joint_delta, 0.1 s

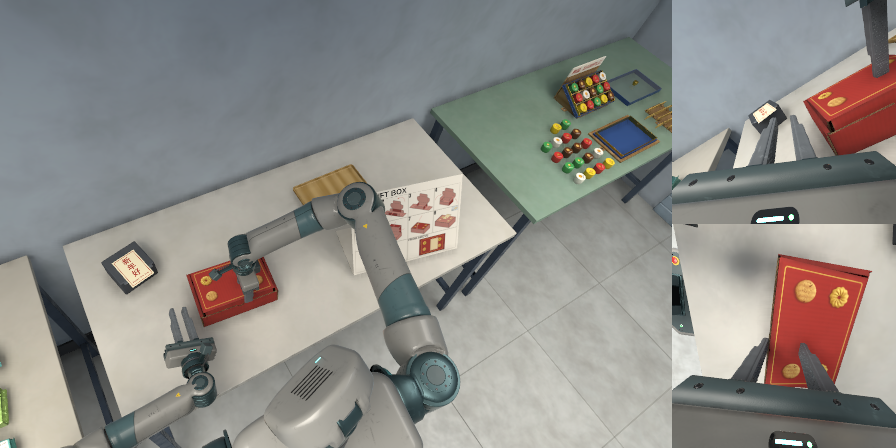R joints 94 12 -121 94 89 -59 -9, 590 -17 102, 4 0 -100, 100 1 4, 57. L joints 31 43 -83 123 -43 -80 72, 579 187 121, 98 2 -21, -6 -93 -36, 24. Torso joints 786. Base. Camera -33 137 1438, 46 -32 -83, -41 -90 12

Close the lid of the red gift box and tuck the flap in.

R482499515458559476436499 L523509487487516510436500 B500500500
